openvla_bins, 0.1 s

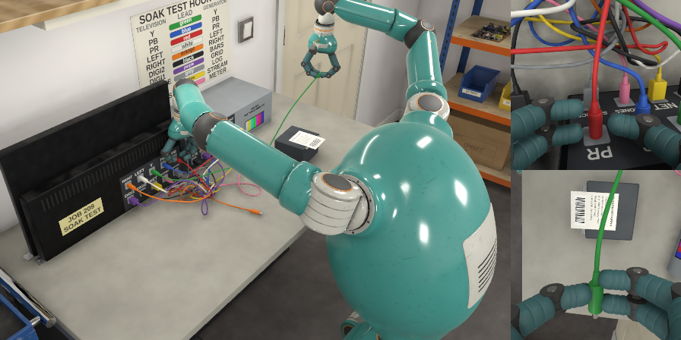R 205 -297 1576, -2 82 58, -90 -27 35, 5, tips 0 -12 128, 12 10 130, -12 11 131. L -236 -29 1515, -17 83 54, -68 29 -67, 19, tips 0 19 130, 12 -18 131, -12 -18 131. Base. Camera 1785, 1 -82 -57

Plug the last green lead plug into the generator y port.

128 128 128 128 128 128 0 128 128 128 128 128 128 128 128 128 134 125 121 128 128 128 52 128 128 128 128 128 128 128 128 128 128 128 128
